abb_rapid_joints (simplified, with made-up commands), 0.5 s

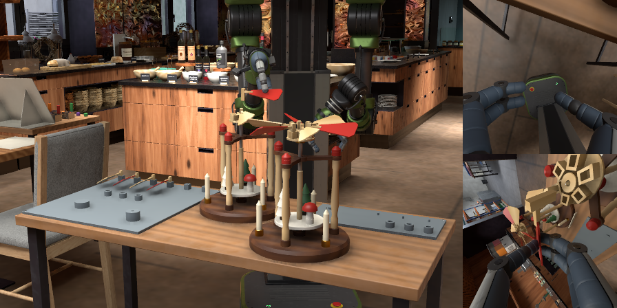R joints -6 10 131 -11 -49 -161, 650 -176 350, 80 10 -59, -60 19 -78, 0, tips 0 -8 145, 12 5 146, -12 6 146. L joints -18 -6 129 45 -107 108, 382 40 109, 14 -9 -99, -29 -96 4, 40, tips 0 29 129, 12 -28 131, -12 -28 130. Torso joints 612. Base. Camera 2404 -277 539, -98 0 -21, 0 100 -1
T_ROB_R: MoveAbsJ [-6.0,10.5,130.8,-11.4,-49.0,-160.7], v10, fine, tool0;
T_ROB_R: g_MoveTo 0.0;
T_ROB_R: Set_thumb [0.0,-8.0,144.5];
T_ROB_R: Set_index [11.5,5.4,146.3];
T_ROB_R: Set_middle [-11.5,6.0,146.0];
T_ROB_L: MoveAbsJ [-17.9,-5.9,129.4,44.8,-107.0,107.9], v10, fine, tool0;
T_ROB_L: g_MoveTo 39.8;
T_ROB_L: Set_thumb [0.0,29.1,129.3];
T_ROB_L: Set_index [11.5,-27.6,130.7];
T_ROB_L: Set_middle [-11.5,-27.9,130.5];
Set_torso [612.3];
Set_base [0.0,0.0,0.0];

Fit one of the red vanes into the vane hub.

T_ROB_R: MoveAbsJ [-5.7,7.6,127.9,-8.1,-41.6,-160.6], v60, fine, tool0;
T_ROB_R: Set_thumb [0.0,8.2,136.5];
T_ROB_R: Set_index [11.5,-8.8,139.5];
T_ROB_R: Set_middle [-11.5,-8.0,139.0];
T_ROB_L: g_MoveTo 40.0;
T_ROB_L: Set_thumb [0.0,28.7,129.2];
T_ROB_L: Set_index [11.5,-27.6,130.6];
T_ROB_L: Set_middle [-11.5,-28.0,130.4];
